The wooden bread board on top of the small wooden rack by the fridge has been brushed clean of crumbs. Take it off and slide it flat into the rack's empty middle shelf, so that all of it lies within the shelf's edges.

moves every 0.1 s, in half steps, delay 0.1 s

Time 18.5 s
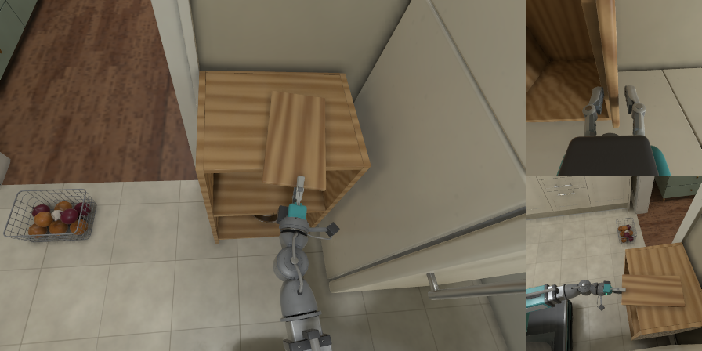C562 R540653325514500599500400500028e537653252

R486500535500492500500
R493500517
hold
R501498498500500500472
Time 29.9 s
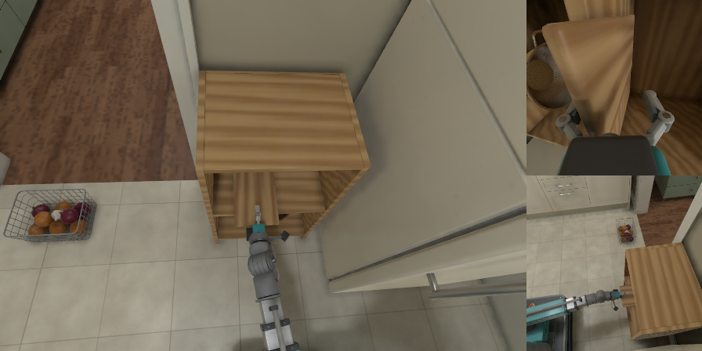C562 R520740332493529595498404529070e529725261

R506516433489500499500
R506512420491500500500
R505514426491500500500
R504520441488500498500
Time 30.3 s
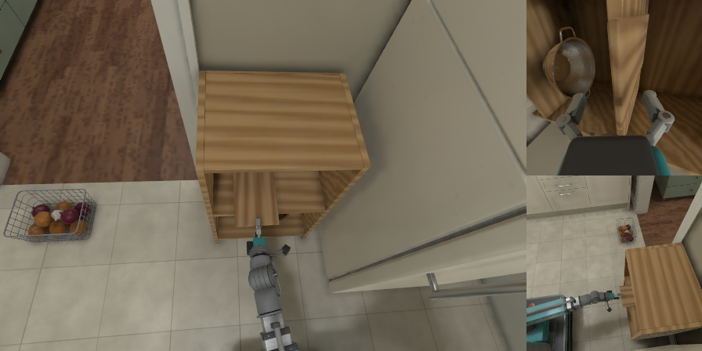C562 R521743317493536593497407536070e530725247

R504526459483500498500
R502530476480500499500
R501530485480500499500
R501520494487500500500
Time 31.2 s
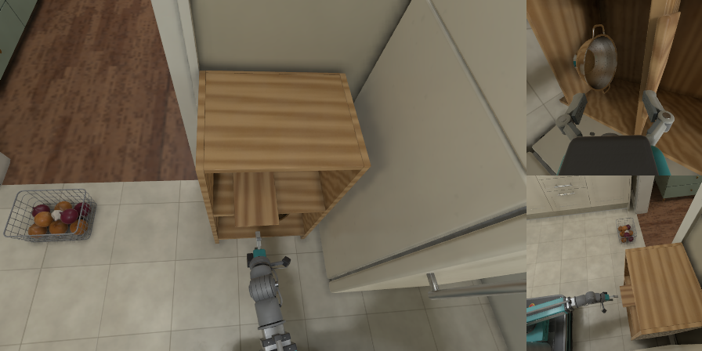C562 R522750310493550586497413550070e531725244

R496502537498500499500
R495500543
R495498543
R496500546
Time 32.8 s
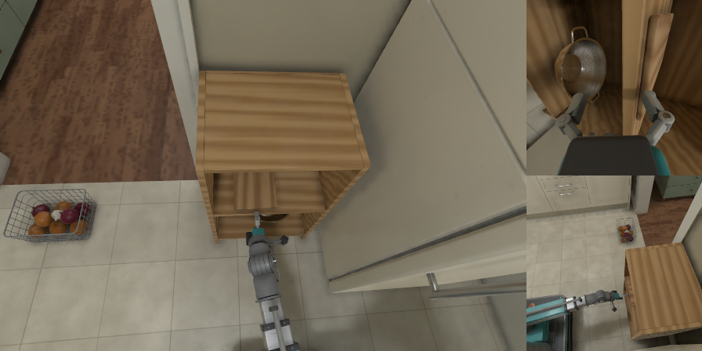C562 R521747327493546589497411546070e529725261

R506462438524500502500
R506462438524500502500
R503474461515500501500
R500490487506500501500
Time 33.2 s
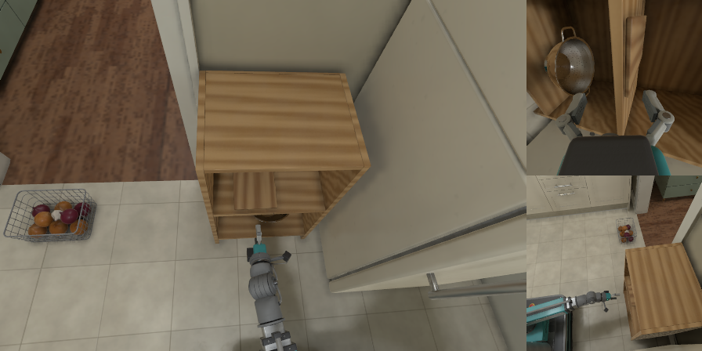C562 R521740314493530595498405530070e531725243

hold
hold
hold
hold
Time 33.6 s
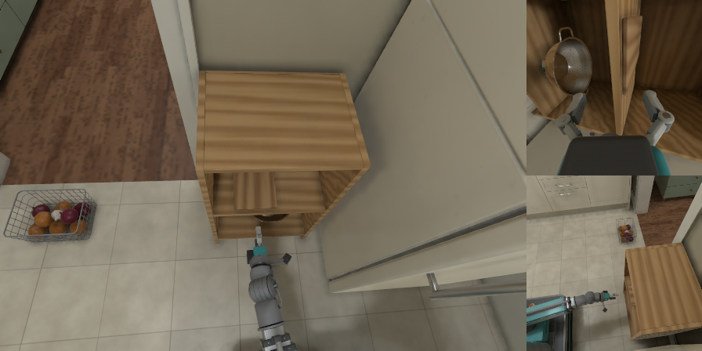C562 R521739314493529595498404529070e531725243

hold
hold
hold
hold
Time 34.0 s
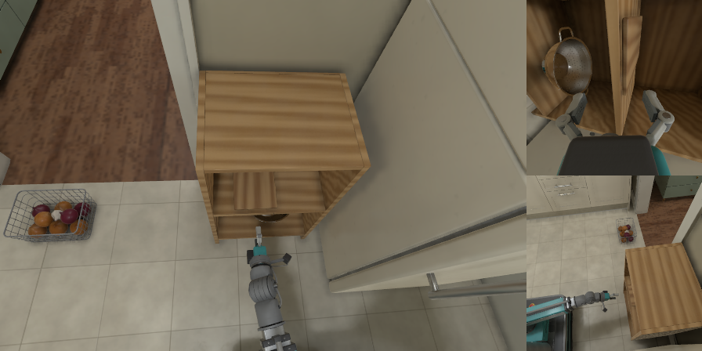C562 R521739314493529595498404529070e531725243

done
